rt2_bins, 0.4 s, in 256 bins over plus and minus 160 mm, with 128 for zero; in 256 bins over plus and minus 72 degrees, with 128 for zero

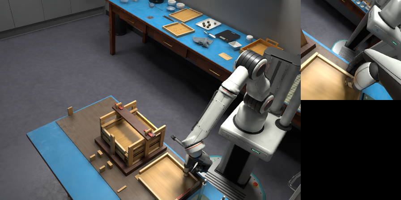R 457 -113 33, 25 -5 -97, -95 18 -26, 22, tips 22 44 177, 33 88 178, 9 89 178, -14 57 93, -31 55 85. Base. Camera 1330 203 1255, -63 -43 -65, -61 79 7

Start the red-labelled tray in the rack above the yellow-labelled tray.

0 128 128 128 128 128 128 234 128 132 128 128 123 128 128 123 128 128 128 128 128 128 128 128 128 128
